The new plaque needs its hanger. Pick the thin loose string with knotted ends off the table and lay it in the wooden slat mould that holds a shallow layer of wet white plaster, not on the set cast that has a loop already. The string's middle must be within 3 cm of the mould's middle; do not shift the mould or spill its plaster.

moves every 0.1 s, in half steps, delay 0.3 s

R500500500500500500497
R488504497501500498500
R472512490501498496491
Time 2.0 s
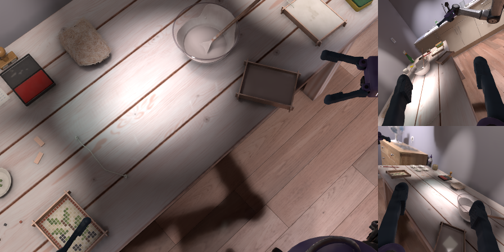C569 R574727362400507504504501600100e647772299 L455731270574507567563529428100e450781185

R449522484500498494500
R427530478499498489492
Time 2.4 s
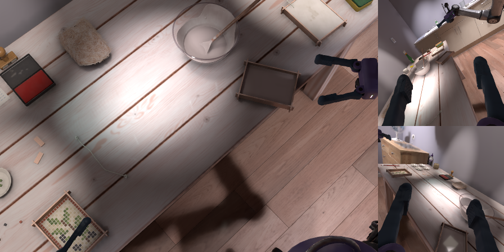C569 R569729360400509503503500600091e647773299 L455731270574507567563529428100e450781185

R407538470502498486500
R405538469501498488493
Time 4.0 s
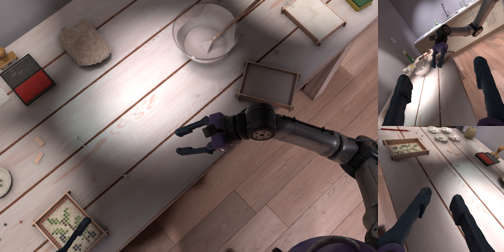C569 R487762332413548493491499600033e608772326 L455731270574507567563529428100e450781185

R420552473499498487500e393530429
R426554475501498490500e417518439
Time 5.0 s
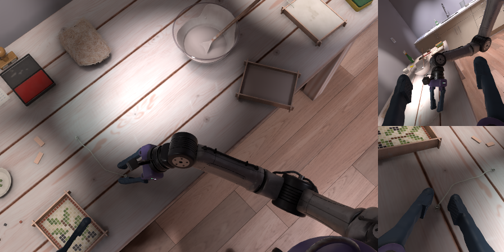C569 R449789320423563490487500599025e564782304 L455731270574507567563529428100e450781185

hold
R499502502
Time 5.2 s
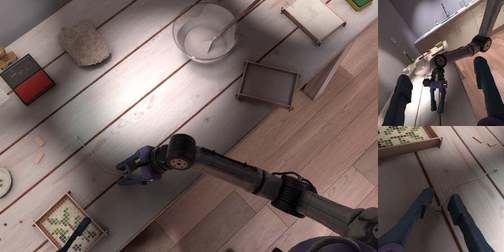C569 R449789319423563490487500599025e564782304 L455731270574507567563529428100e450781185

R499506502
R498508499
R498508499
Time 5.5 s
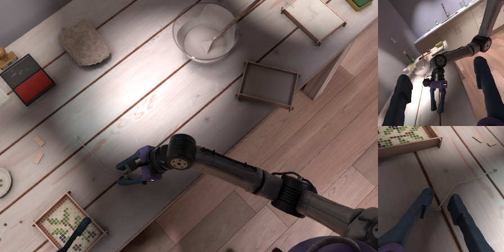C569 R449789319423563490487500599025e564782304 L455731270574507567563529428100e450781185

R500508500
R500508500
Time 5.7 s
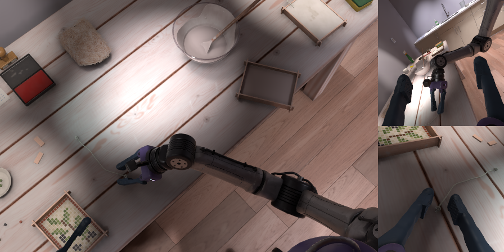C569 R448790320423563490487500599025e564782303 L455731270574507567563529428100e450781185

R499508502
R499508502
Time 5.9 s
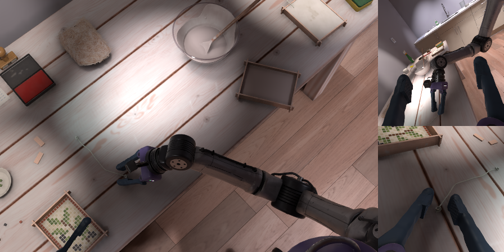C569 R448791319423563490487500599025e564782303 L455731270574507567563529428100e450781185

R500508500
R500508500
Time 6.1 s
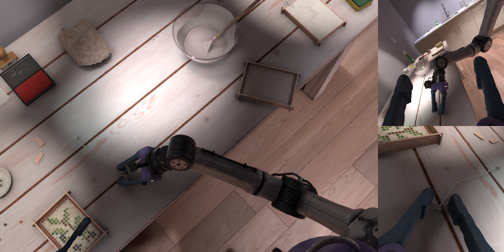C569 R448792320423563490487500599025e564782303 L455731270574507567563529428100e450781185

R500510500
R500516500
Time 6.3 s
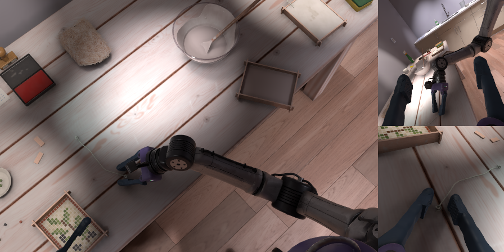C569 R448793320423563490487500599025e564782303 L455731270574507567563529428100e450781185

R500502500500500500500
hold
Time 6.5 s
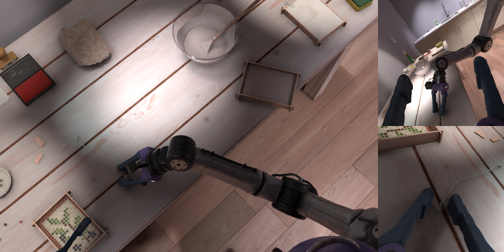C569 R448793320423562490487500599025e564783303 L455731270574507567563529428100e450781185

hold
hold
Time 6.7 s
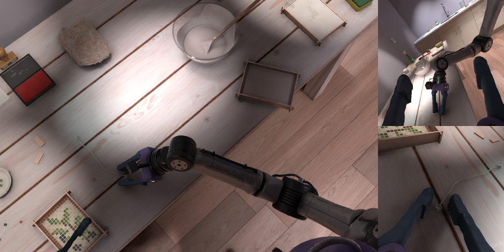C569 R448793320422562490487500599025e564783302 L455731270574507567563529428100e450781185

hold
hold
R500502500501500498500
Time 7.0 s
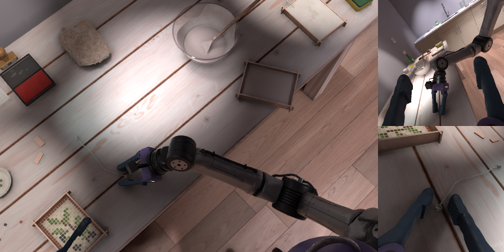C569 R448793320422562490487500599025e564783302 L455731270574507567563529428100e450781185

R498506499
R500508500501500498490
R500510500500500500490
R500510500500500500490
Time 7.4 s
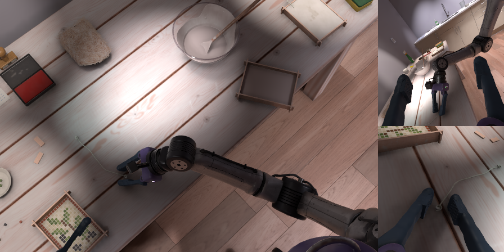C569 R448793320422562490487500599025e564783302 L455731270574507567563529428100e450781185

R499510502501500498490
R499508502499500498492
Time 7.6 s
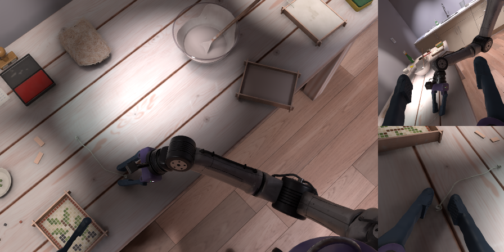C569 R448793320423563490487500599025e564783302 L455731270574507567563529428100e450781185

R499508502501500498492
R498506499500500500495
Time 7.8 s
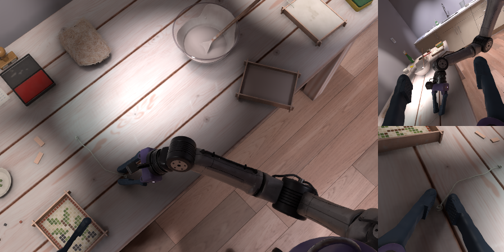C569 R448793319422562490487500599016e564783302 L455731270574507567563529428100e450781185

hold
R499506502
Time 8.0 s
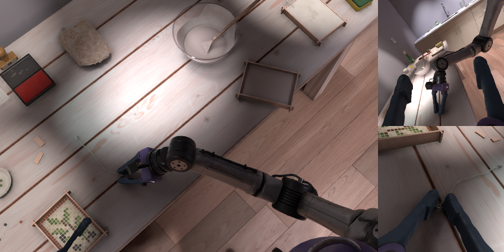C569 R448793319423563490487500599010e564783302 L455731270574507567563529428100e450781185

hold
R498504501
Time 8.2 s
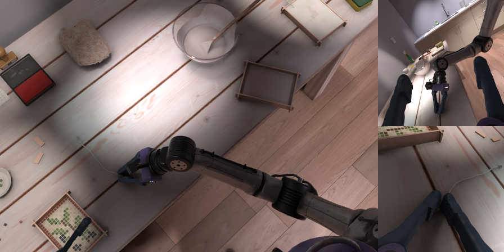C569 R448794319423563490487500599001e564783302 L455731270574507567563529428100e450781185

R494490507
R486472513
R470446525
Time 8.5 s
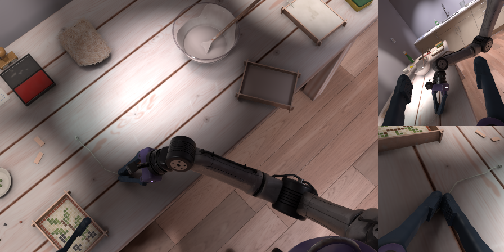C569 R448794320423562490487500599000e564783302 L455731270574507567563529428100e450781185

R459428534
R451420542
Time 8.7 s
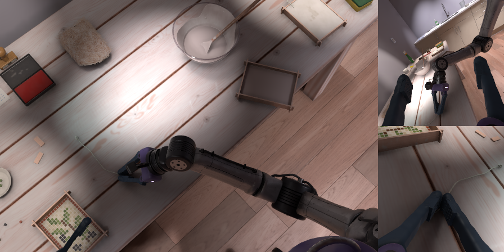C569 R448793320423563490487500599000e563782303 L455731270574507567563529428100e450781185

R448420546
R447420548
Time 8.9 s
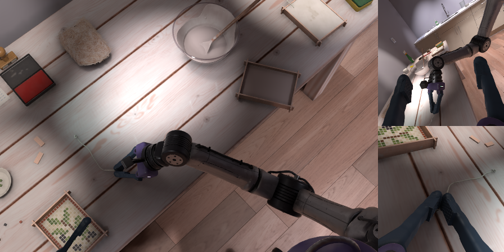C569 R445787323423563490487500599000e559779305 L455731270574507567563529428100e450781185

R447422549
R444426551
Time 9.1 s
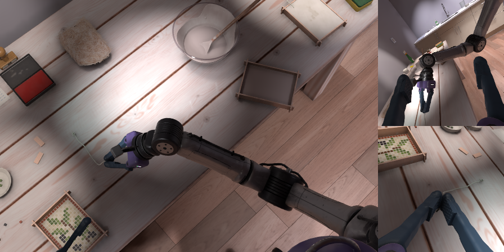C569 R439778327423563490487500599000e553772308 L455731270574507567563529428100e450781185

R445428549
R453440541
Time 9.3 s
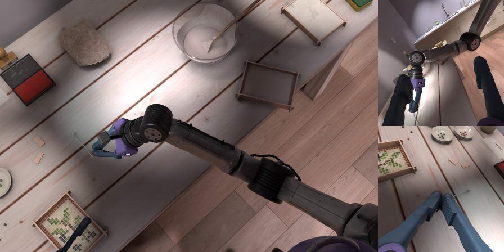C569 R433769333423563490487500599000e545763311 L455731270574507567563529428100e450781185

R463452535
R474468526
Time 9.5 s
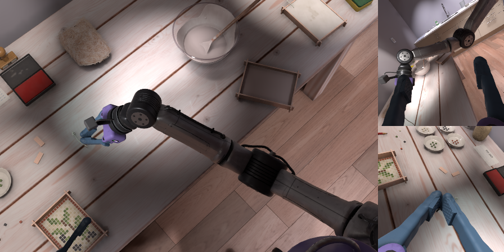C569 R427761338423563489487501599000e539752313 L455731270574507567563529428100e450781185

R489486511
hold
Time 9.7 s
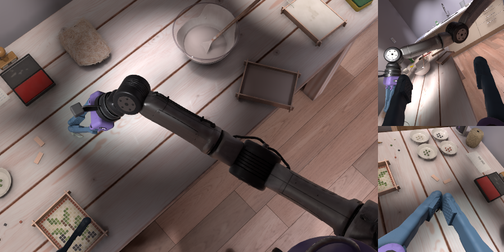C569 R421754343423563489487501599000e533739313 L455731270574507567563529428100e450781185

hold
hold
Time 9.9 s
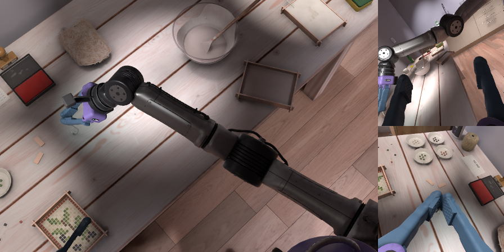C569 R418750345423563489487500599000e530728312 L455731270574507567563529428100e450781185

hold
hold
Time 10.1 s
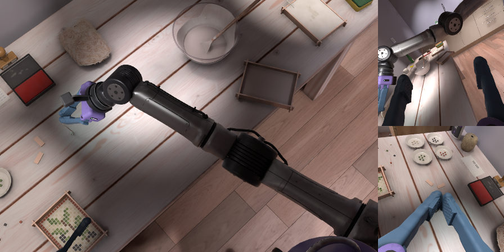C569 R418750346423563490487500599000e529727312 L455731270574507567563529428100e450781185

hold
hold
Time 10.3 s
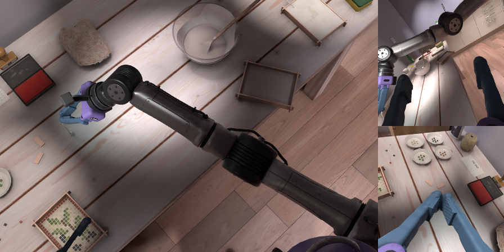C569 R418750346423563490487500599000e529727312 L455731270574507567563529428100e450781185

hold
hold
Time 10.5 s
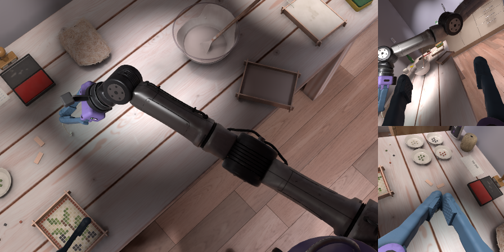C569 R418750346423563490487500599000e529728312 L455731270574507567563529428100e450781185

hold
R506484502500504500500
R513468506500508500500
R521462508501512498500
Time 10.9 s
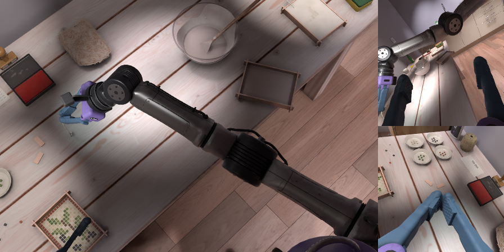C569 R418750346423563490487500599000e529728312 L455731270574507567563529428100e450781185

R526460509501518498500e522528519
R538462513500524500500e530538525
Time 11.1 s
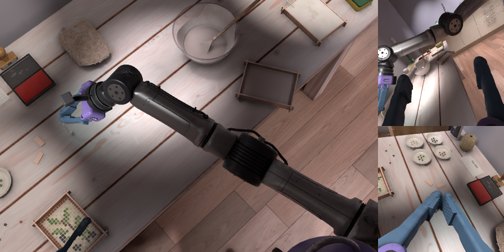C569 R418748346423563491489500599000e530729313 L455731270574507567563529428100e450781185

R548468515498528499500
R557476518498528499500
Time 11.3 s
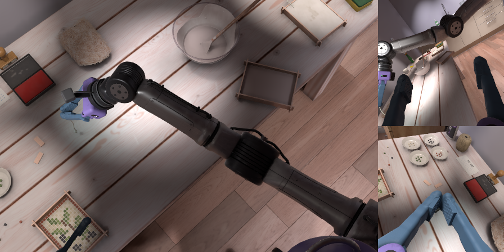C569 R420745347423563493492500600000e531732314 L455731270574507567563529428100e450781185

R565484520501528498500e519556493
R573492522501526498500e501566465
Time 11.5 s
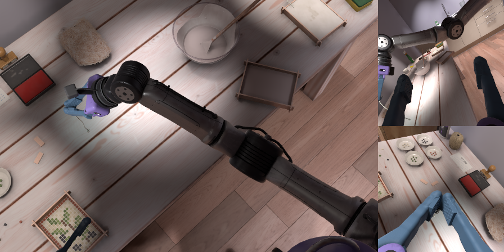C569 R423741348423563500500500600000e535736317 L455731270574507567563529428100e450781185

R580498527498526499500e499564458
R588502529498524499500e507556469
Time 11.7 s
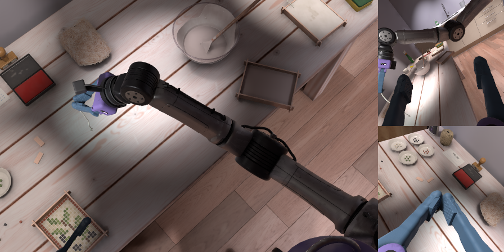C569 R431737350423563510514500599000e539741319 L455731270574507567563529428100e450781185

R592504528499522498500e514546479
R593504530501520496500e517540484
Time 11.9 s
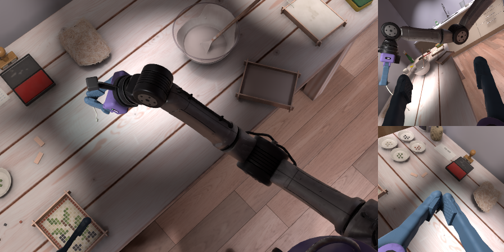C569 R437735352424563517521500598000e539748316 L455731270574507567563529428100e450781185

R591502530501520498500e516534488
R592502528499520498500e506530479
